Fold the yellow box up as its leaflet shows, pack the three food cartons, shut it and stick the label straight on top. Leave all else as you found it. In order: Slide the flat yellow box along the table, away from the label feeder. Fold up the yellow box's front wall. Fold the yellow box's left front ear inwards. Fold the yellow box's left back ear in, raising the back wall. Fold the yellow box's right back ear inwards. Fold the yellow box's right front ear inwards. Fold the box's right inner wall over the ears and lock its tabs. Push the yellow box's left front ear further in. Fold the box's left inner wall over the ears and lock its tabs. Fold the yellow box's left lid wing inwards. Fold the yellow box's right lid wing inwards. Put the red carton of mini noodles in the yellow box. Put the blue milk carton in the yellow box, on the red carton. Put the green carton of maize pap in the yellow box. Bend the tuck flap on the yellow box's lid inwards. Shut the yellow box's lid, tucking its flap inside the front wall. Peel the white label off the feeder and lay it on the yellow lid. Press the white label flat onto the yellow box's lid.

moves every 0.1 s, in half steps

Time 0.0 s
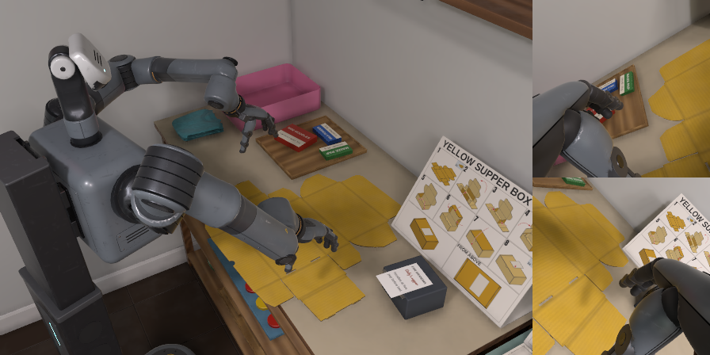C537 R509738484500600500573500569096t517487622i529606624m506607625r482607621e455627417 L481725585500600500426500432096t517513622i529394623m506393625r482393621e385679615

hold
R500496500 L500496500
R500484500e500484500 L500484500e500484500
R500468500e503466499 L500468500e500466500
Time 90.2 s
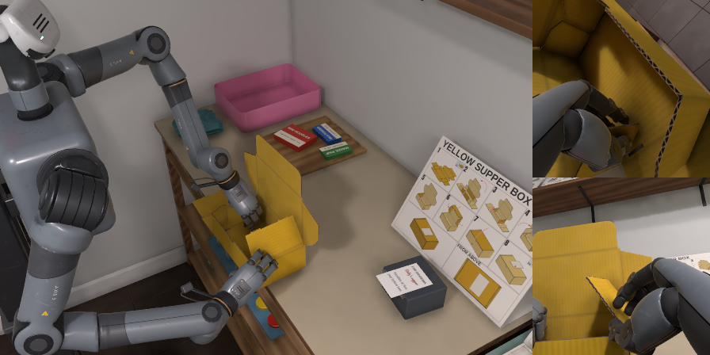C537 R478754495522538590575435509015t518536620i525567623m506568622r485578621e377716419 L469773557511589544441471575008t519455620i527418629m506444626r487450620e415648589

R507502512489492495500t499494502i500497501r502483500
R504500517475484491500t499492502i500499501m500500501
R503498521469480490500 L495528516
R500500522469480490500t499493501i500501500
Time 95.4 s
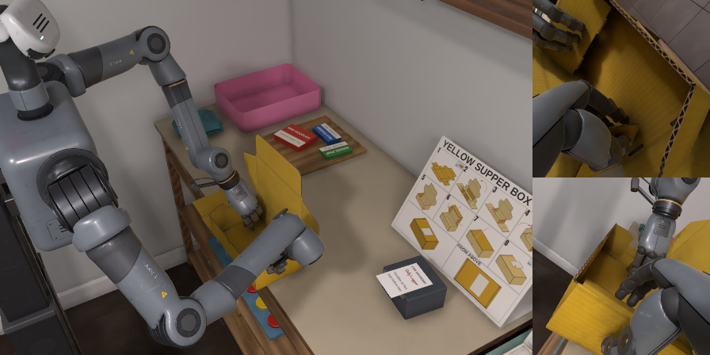C537 R489766506490598519455479587051t517516623i527582624m506585624r484582621e445713418 L469773557511589544441471575008t519455620i527418629m506444626r487450620e415648589

R506510502490500496500t500504500m500497500r500498500
R506510502492500497500i500495500r500498500
R506508502493500496500t500503500i500495500m500498500r500498500
R506508502493500496500t500503500i500495500m500498500r500498500
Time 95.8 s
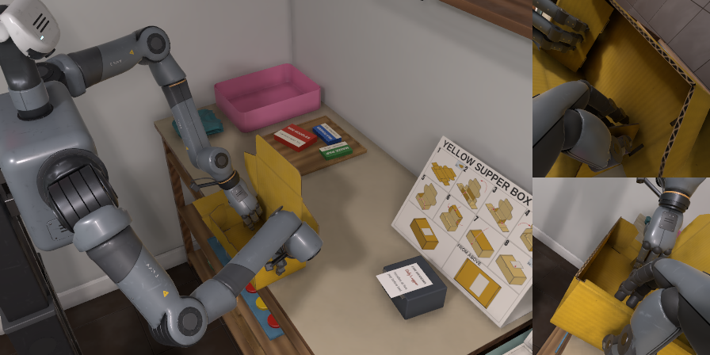C537 R489767506493599514454485588046t517519623i527580625m506583624r484580621e446713418 L469773557511589544441471575008t519455620i527418629m506444626r487450620e415648589

R507508500492500497500t500503500i500494500m500497500r500499500
R507508500492500497500t500504500
R507508500494500498500i500495500m500497500r500499500
R507508500494500498500t500504500i500495500m500497500
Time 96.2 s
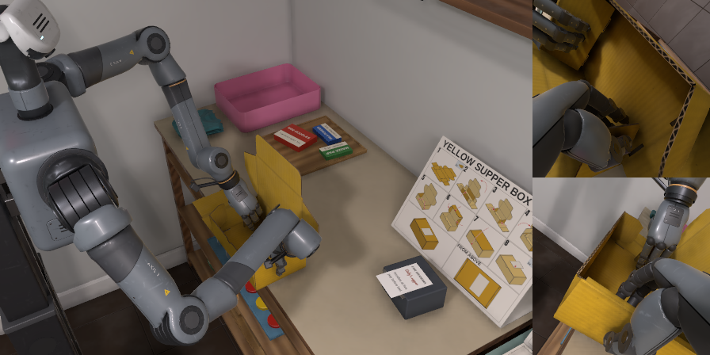C537 R490768505495600509454490588039t517523623i526577625m506580624r484579621e447713418 L469773557511589544441471575008t519455620i527418629m506444626r487450620e415648589

R507508500494500498500t500503499i500494499
R507508500495500497500t500503499i500494499m500497500r500499500
R507508500495500497500t500503499
R507506500494500498500i500495500m500498500
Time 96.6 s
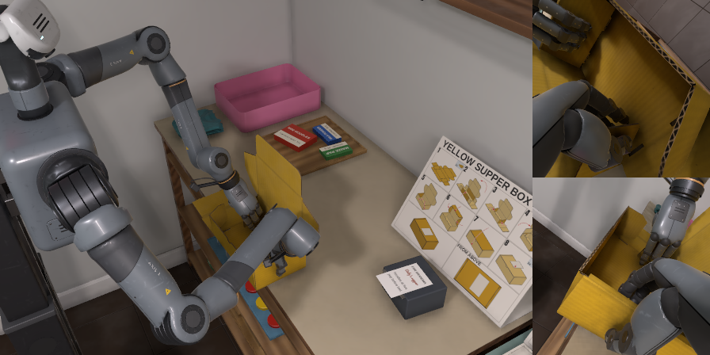C537 R490769504498600505454495589033t517526622i526574624m506577625r485579621e447712418 L469773557511589544441471575008t519455620i527418629m506444626r487450620e415648589

R507506500494500498500r500499500
R507506500494500498500i500495500m500498500
R504504500495500497500t500501500
R504504500495500497500t500503500i500495499m500498500r500499500
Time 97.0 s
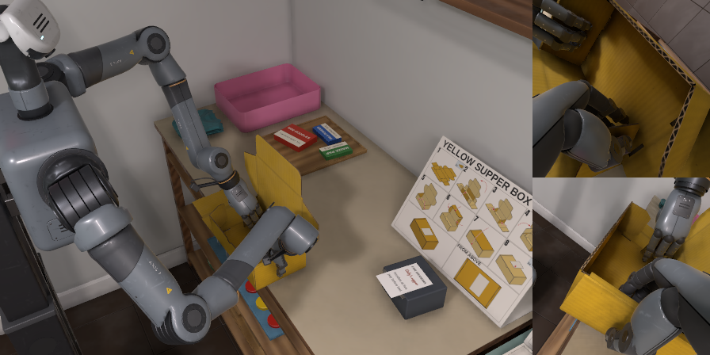C537 R490769504500600501454499589030t517527622i526573625m506575625r485578621e448712418 L469773557511589544441471575008t519455620i527418629m506444626r487450620e415648589

R506504502t501504500i500494499m500498500
Rt501505499m500497499r500499500
Rt501505499i499493499m500497499r500499500
Rt500505499i499493499m500497500r500498500
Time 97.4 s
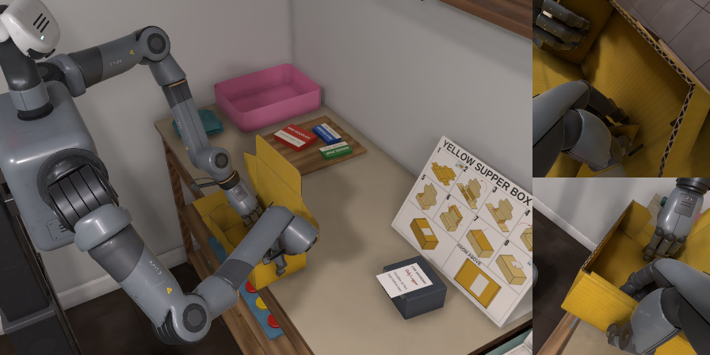C537 R491770504500600500454500589023t518532622i526570624m506572624r485577621e448712418 L469773557511589544441471575008t519455620i527418629m506444626r487450620e415648589

R507502500t500506499i499493499m500497500
R508502498499498502500t500507499i499492499r500498500
Rt501508498i499491498m500496499r500498500
R507504497503500502500t501508498i499489498m500495499r500498500
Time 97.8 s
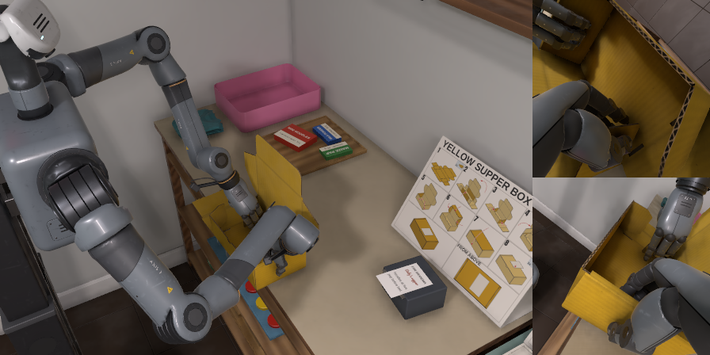C537 R491769503500600500453500588020t517534622i526570625m506572624r485575621e448712418 L469773557511589544441471575008t519455620i527418629m506444626r487450620e415648589

R507510497512498508500t501509497i499488497m500494499r500498500
R507512497515496510500t501510497i499487497r500497500
R506510499510498506500t501511496i499487496m500494498
Rt501511496i499486496r500497499
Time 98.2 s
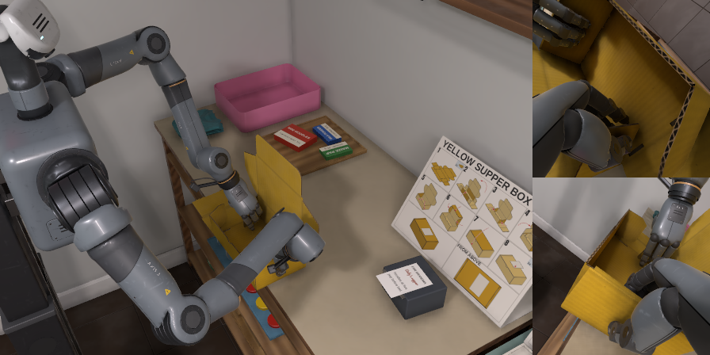C537 R491770503495599509452490587018t518535622i526569625m506571624r485572621e448712417 L469773557511589544441471575008t519455620i527418629m506444626r487450620e415648589

R504510500t501512496i499485496m500493498r500497499
Rt501513496
hold
Rt502515495i499485496
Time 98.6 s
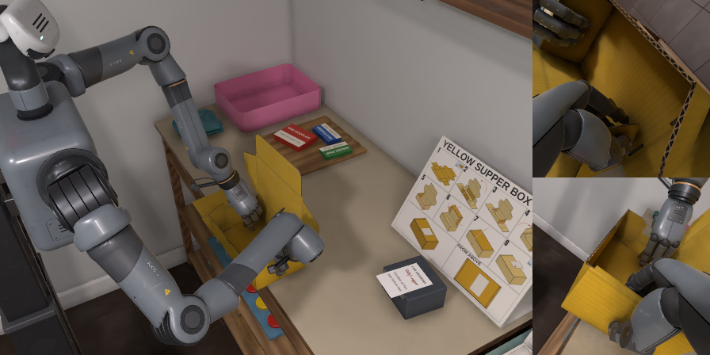C537 R491770503495599509452490587017t517536621i525568625m506569624r485570620e447712417 L469773557511589544441471575008t519455620i527418629m506444626r487450620e415648589

Rt502516494i499484495m500493498
Rt502517494i499483495r500498500
Rt502518494m500493498
Rt502519493i499483495m500493498r500498500
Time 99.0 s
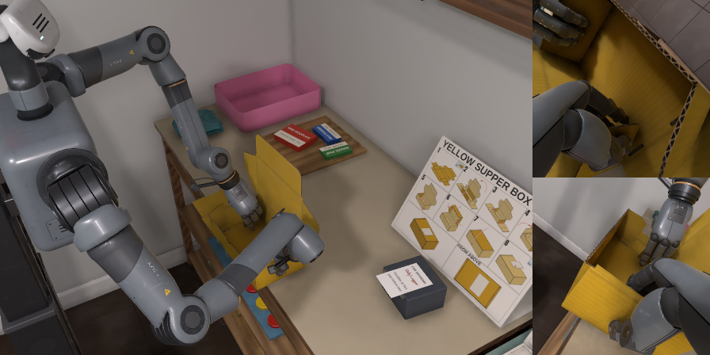C537 R491770503495599509452490587014t518537621i525566624m506568624r485569620e447712417 L469773557511589544441471575008t519455620i527418629m506444626r487450620e415648589

Rt502520492i499483494m500492497r500498500
Rt502520491i499482494r500497500
Rt503521491
Rt503521491m500494498r500497500
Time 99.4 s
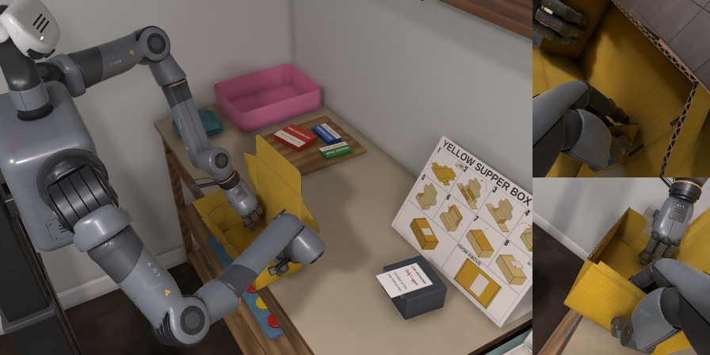C537 R491770502495599509452490587004t517541620i525560623m506563622r486566620e447712417 L469773557511589544441471575008t519455620i527418629m506444626r487450620e415648589

Rt503520491i499486495r500497499
Rt503521491m500496499r500497499
R500508507502498504500i499485495m500495499r500497500
R500514504507496512500r500498500
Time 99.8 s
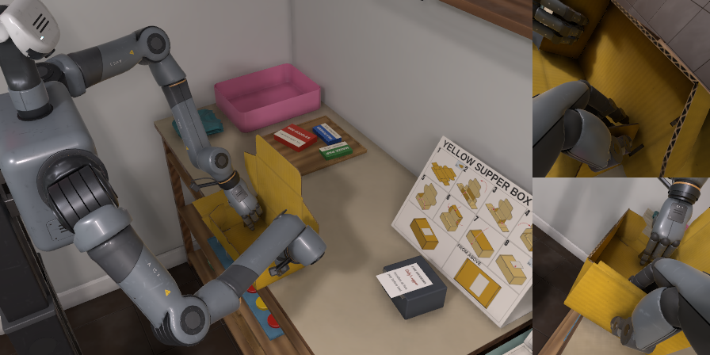C537 R491770502494599510452488587004t517541620i525561624m506562623r486564620e448712417 L469773557511589544441471575008t519455620i527418629m506444626r487450620e415648589

R501520503510496518500
R499526502509496520500r500497499
R499528502507496519500
hold
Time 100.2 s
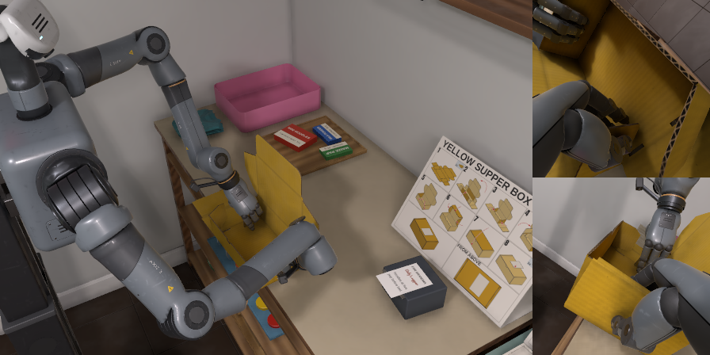C537 R492771502482597517452476584003t517542620i525561624m506563623r486564620e450712421 L469773557511589544441471575008t519455620i527418629m506444626r487450620e415648589

hold
hold
R495528504
R495532504
R495534504
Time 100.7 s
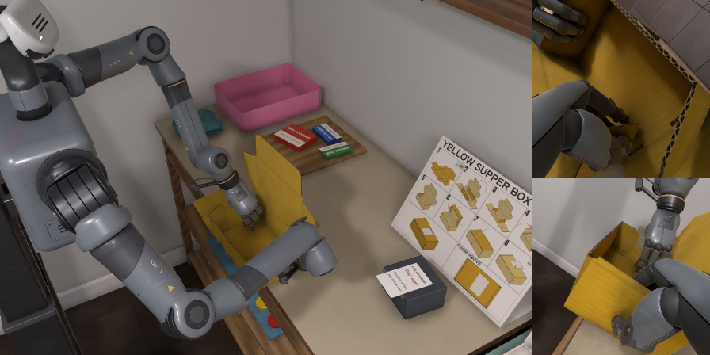C537 R492771502482597518452476584003t517543620i525562624m506563623r486564620e450712421 L469773557512589544440471575008t519455620i527418629m506444626r487450620e415648589

R495536504
R494538506 L496530514
hold
R494538506
L496532514
R494540506
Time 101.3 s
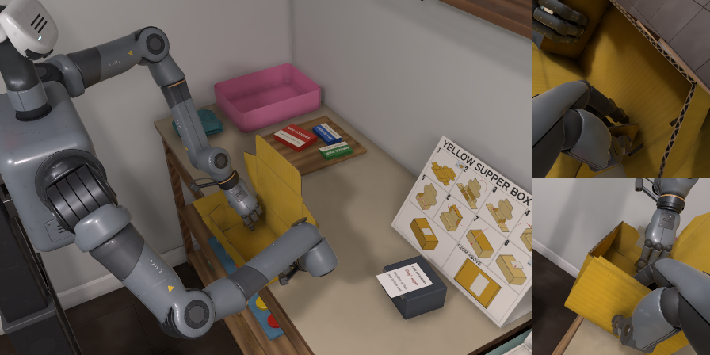C537 R492771502482597518452475584003t517543619i525562624m506563623r486564620e450712421 L469773557512589544440471575008t519455620i527418629m506444626r487450620e415648589

hold
hold
hold
R495532504t502512495i499489496m500496499r500498500
R497524505t500502500i500498500m500499500r500499500
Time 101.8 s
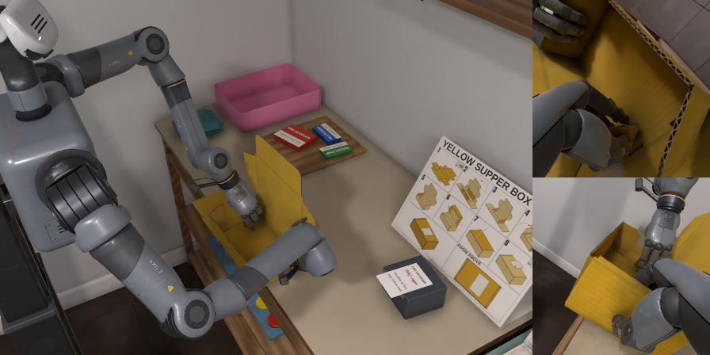C537 R492771502482597518452476584003t517543619i525563624m506564623r486564620e450712421 L469773557512589544440471575008t519455620i527418629m506444626r487450620e415649589

R500516504499500502500t500499500i500501500m500501500r500501500
R500510504t500499500i500501500m500501500r500502500
R502498504t500499500i500502500m500502500
R504492505500500500500t500499500i500502500m500503500r500503500 L495530516
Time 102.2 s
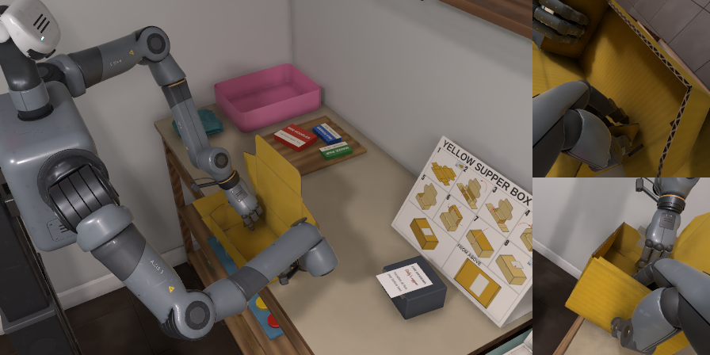C537 R492771502482597518451475584009t517540620i525565625m506565623r486566621e450712421 L469773557511589543440471575008t519455620i527418629m506444626r487450620e415648589

R506494506t500489502i501508500m500508501r499507500
R505498503t500483503r499506500 L496530514
R502500504t500484503m500504501
R502502508
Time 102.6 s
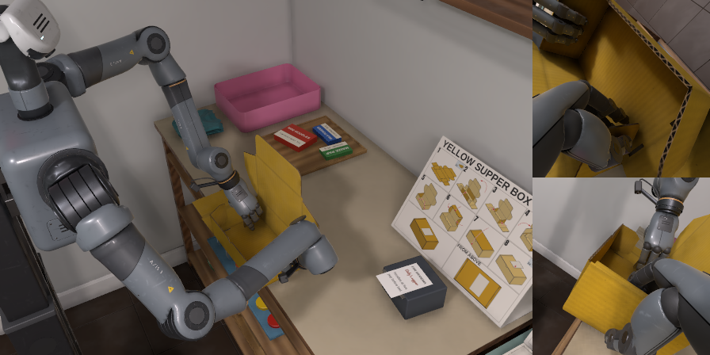C537 R492769502482597518451475584032t517524623i526572625m506572624r485572621e450712420 L469773557511589544441471575008t519455620i527418629m506444626r487450620e415648589

R501502510
R501498510498500499500 L493530515
R498476506498504492500
R498448503496506483500
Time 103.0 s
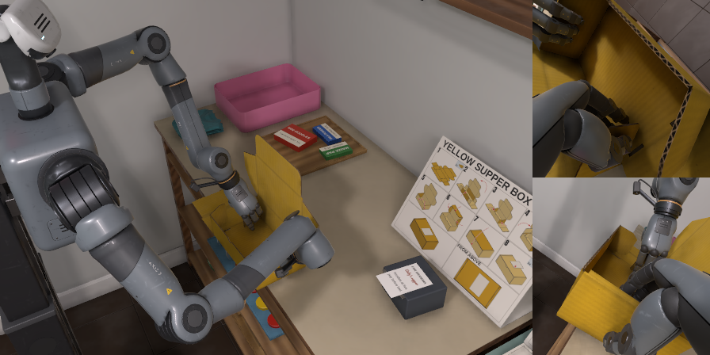C537 R491765503487598517452479585034t517522623i526572625m506572625r485573621e449712418 L469773557511589544441471575008t519455620i527418629m506444626r487450620e415648589

R499424502492510486500
R501414510487512491500
R493444541479508492500
R485486571474502488500
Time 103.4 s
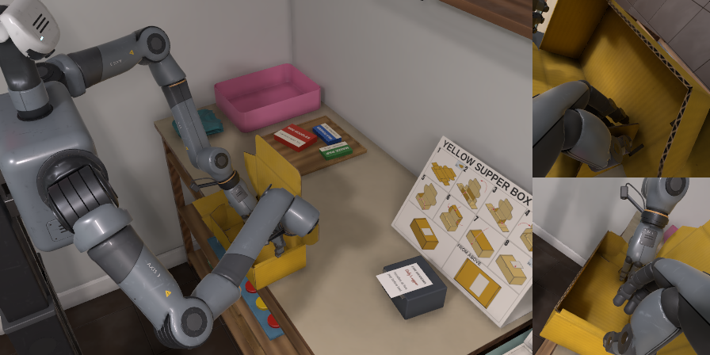C537 R489751507497600506456494590034t517522623i526572625m506572625r485573621e450709414 L469773557511589544441471575008t519455620i527418629m506444626r487450620e415648589

R484524570479500492500
R489552550487500494500
R492576531493500496500
R494588517
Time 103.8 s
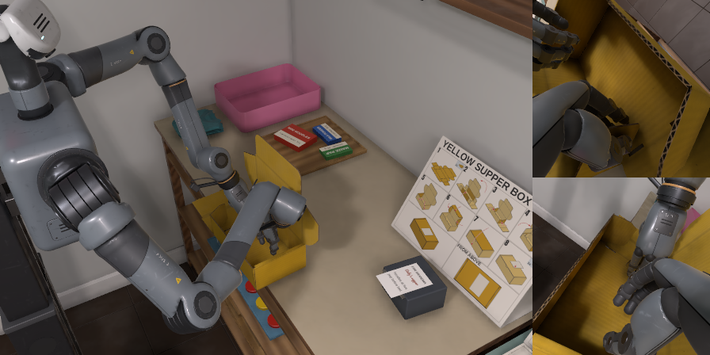C537 R486763516502600496456504590034t517522623i526572625m506572625r485573621e452711423 L469773557511589544440471575008t519455620i527418629m506444626r487450620e415648589

R498574511
R500554507
R501542506
R503536502
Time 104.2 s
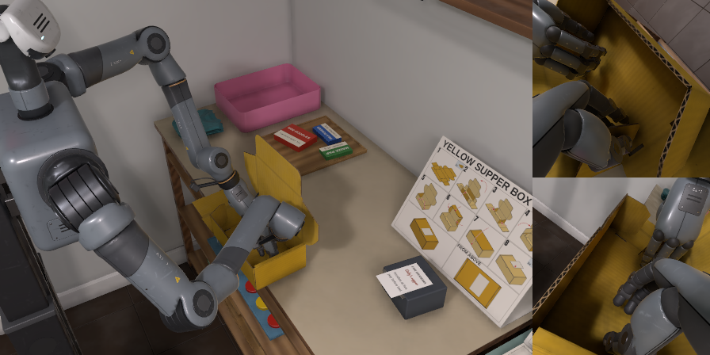C537 R485774518502600497456504590034t517522623i526572625m506572625r485573621e450713426 L469773557511589544441471575008t519455620i527418629m506444626r487450620e415648589

R504522500
hold
hold
R505508503
R505512503
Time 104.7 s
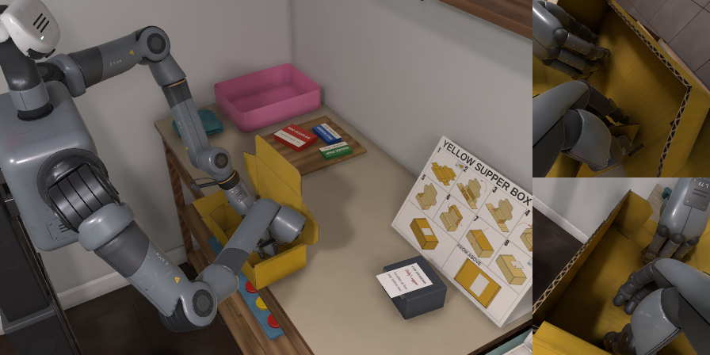C537 R485775517502600497456503590033t517522623i526572624m506572624r485573621e450713427 L469773557511589544440471575008t519455620i527418629m506444626r487450620e415648589

R503518502
R503520502
R504522500
Ri500502501m500502501
R506524499i500503502m500503501
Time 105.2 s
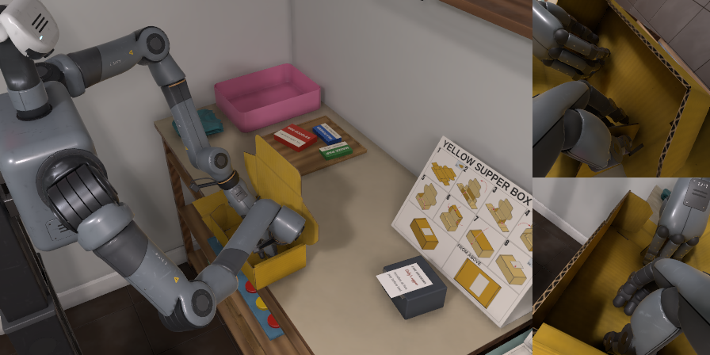C537 R485775518501600498456502590032t517522623i526570624m506570624r485573621e450713427 L469773557512589544440471575008t519455620i527418629m506443626r487450620e415648589

hold
Ri500504502m500504501
Ri500505502
Ri501506501m500503501
L495526511499498502500
Ri501507501 L496518510490498494500
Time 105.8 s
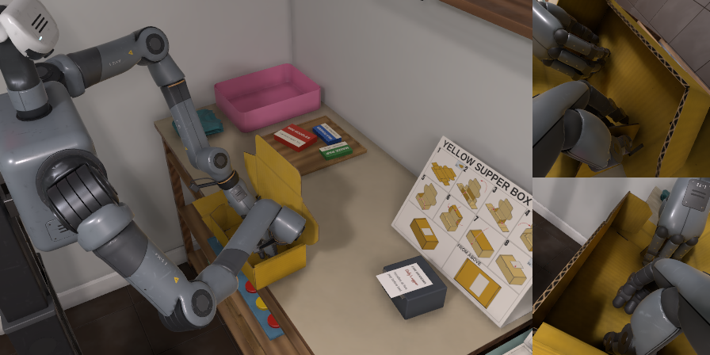C537 R485775518501600499456501590033t517522623i526570624m506573624r485573621e450713427 L468773557513589543440473575008t519455620i527418629m506444626r487450620e413650591

Ri501507502 L500508507481498488500i501487498
Ri501508502 L500500507477500483500i501488498
Rm500502502 L499496509484500485500i501494499
Ri501509502 L500498507493498493500i500499500
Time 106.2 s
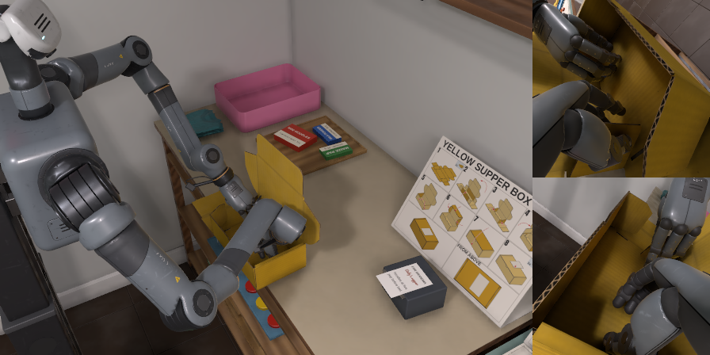C537 R485775518501600499456501590034t517522623i526570624m506573624r485573621e450714427 L469772557524592530438491578014t520453620i528403626m506443627r487449621e397661602

R505522496 Lt501486493i500503501r500505498
Ri501510501 Lm500511496
Ri501510501m500500501
Lt501491496m500507498r500503499
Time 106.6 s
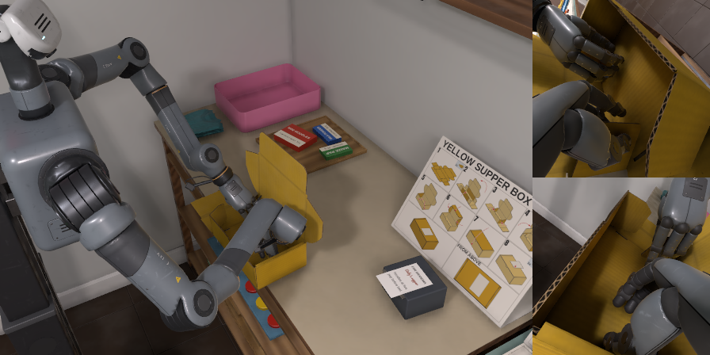C537 R486775518501600499456501590035t517522623i526571625m506574625r485573621e450713427 L469772557524592529438492578012t519453620i528406627m506443627r487449621e396662602

Lt500498499i500499500m500502499r500501500
Rm500499501 Lt500501500i500498499m500500499r500499500
Ri501509501 Lt500501500i500497499m500499499r500498500
Lt500501499i500496499m500498499r500497500
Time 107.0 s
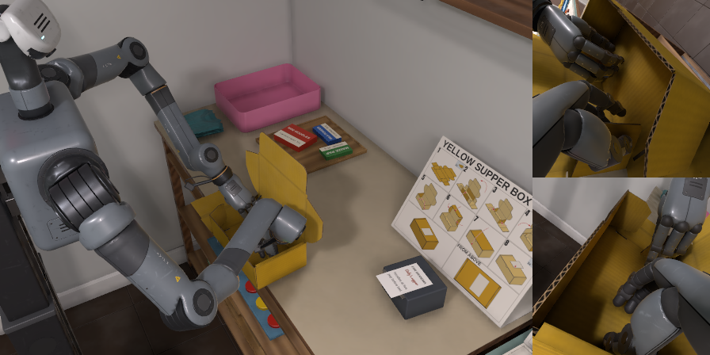C537 R486775518501600499456502590034t517522623i526572624m506574625r485573621e450713427 L469772557524592529438492578016t519455620i528405626m506442627r487447622e396662602

Ri501510502 Lt500502500m500497500
Rm500498501 Lt499511501i500496499m500493499r499491500
Lt499525503i501495498m500487498r498482499
Lt499536502i501494498m500476498r498476500
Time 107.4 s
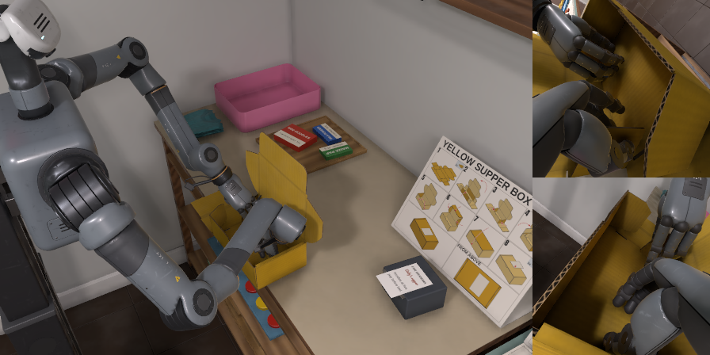C537 R486775518501600499456502590034t517522623i526571625m506573625r485573621e450713427 L469772557524592529437492578033t519466622i528400625m506434626r486437622e396662602

Lt498533502i501495499m500474499r498474500
Lt498527501m500474500r498473500
Ri501511501m500497500 Lt499518500i500501500m500490500r499486501
L495490504489498502500t500489500i499509501m500511499r501509499
